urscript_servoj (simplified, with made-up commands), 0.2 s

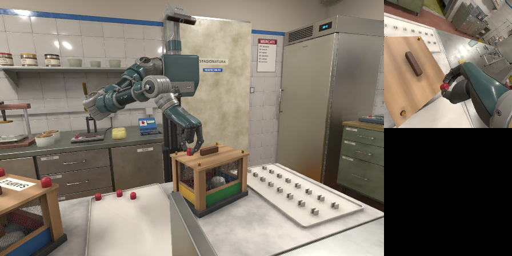R joints 50 41 -49 98 64 -67 -3, 579 -99 219, -1 0 -100, 70 71 -1, 14, tips 15 31 124, 24 61 125, 7 61 125, -10 43 56, -22 41 51. Torso joints 891. Base. Camera 1166 -285 406, -93 31 -19, 32 95 -2
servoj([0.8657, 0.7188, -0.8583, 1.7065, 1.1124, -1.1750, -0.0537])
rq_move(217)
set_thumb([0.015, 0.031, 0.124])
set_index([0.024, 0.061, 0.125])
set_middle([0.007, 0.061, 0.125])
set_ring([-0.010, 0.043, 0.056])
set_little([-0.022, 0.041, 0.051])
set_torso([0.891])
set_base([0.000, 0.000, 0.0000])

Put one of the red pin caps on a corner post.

servoj([0.9097, 0.6384, -0.8752, 1.6026, 1.0927, -1.1722, -0.0798])
rq_move(255)
set_thumb([0.017, 0.045, 0.120])
set_index([0.023, 0.053, 0.123])
set_middle([0.006, 0.053, 0.122])
set_little([-0.021, 0.041, 0.051])
set_base([0.000, 0.000, -0.0002])
